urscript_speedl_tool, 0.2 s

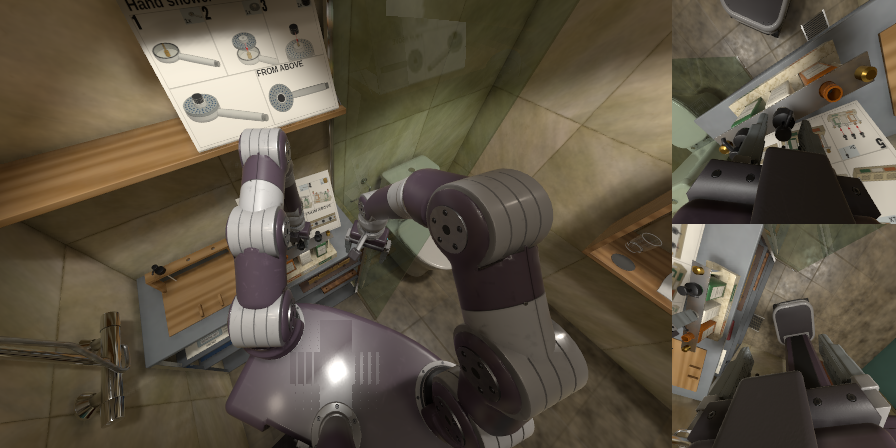R 89 608 325, 0 100 0, 94 0 -34, 94. L -141 768 456, 0 100 1, -98 0 18, 45. Base. Camera 961, 0 82 58, 100 0 0

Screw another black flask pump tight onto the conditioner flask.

speedl(in_tool([0.002, -0.001, 0.001, 0.00, 0.00, 0.00]), a=5) # right
rq_move(0) # right
speedl(in_tool([0.001, 0.003, 0.074, 0.02, 0.05, -0.05]), a=5) # left
rq_move(133) # left
set_base([0.000, 0.000, 0.00])
